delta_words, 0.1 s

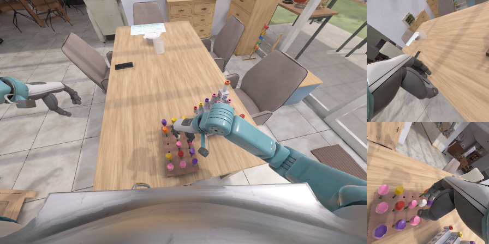R -1 466 223, 0 100 0, -86 0 51, 39, tips 16 20 124, 21 74 125, 5 74 125. L -414 352 292, 0 100 0, -7 0 -100, 41, tips 15 -19 124, 21 -75 126, 4 -75 125. Base. Head -2 57. Camera 671, 0 84 54, 100 0 0

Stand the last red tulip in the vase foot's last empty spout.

R left 9 down 25 near 34 ccw 1 open 1t500500500i500500500m500500500 L open 1t500500500i500499500m500499500 B500500500
